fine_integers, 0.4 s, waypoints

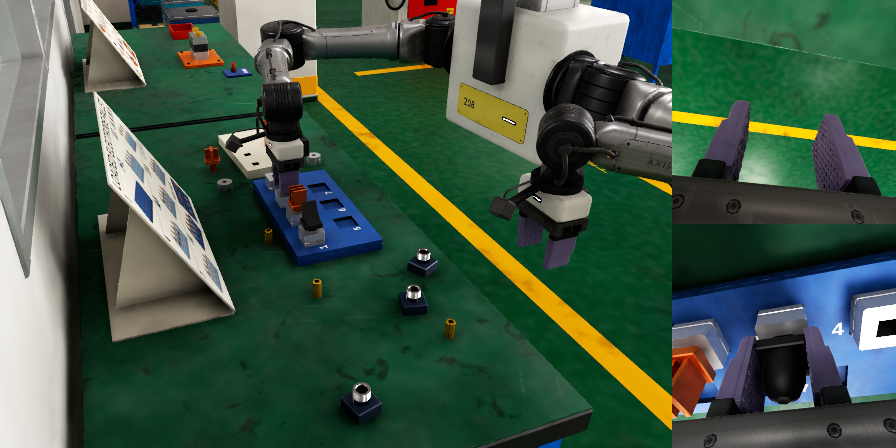R 501 -129 70, 0 0 -100, -13 -99 0, 33. L 322 391 149, 0 0 -100, -14 -99 0, 52. Base. Camera 951 906 630, -42 -76 -51, -88 48 0
50051,-12898,7045,31332,-2095,-44,3298,32179,39108,14920,-31320,2246,-38,5191,0,0,0

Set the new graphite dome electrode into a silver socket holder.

50055,-12903,6450,31332,-2095,-32,4598,32182,39113,14927,-31324,2262,-65,5191,-2,4,0
